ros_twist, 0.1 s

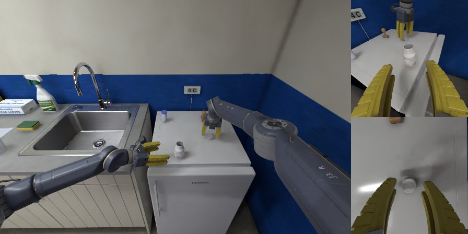R 839 -65 37, 25 -1 -97, -5 -100 0, 64. L 591 175 88, 62 -69 -38, -74 -67 0, 77. Camera 107 16 652, 81 15 -57, 19 -98 0

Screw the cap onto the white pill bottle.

right_twist: {linear: {x: -0.002, y: 0.000, z: -0.075}, angular: {x: 0.00, y: 0.00, z: 0.00}}
right_gripper: {position: 0.063}
left_twist: {linear: {x: 0.000, y: 0.000, z: 0.000}, angular: {x: 0.00, y: 0.00, z: 0.00}}
left_gripper: {position: 0.076}
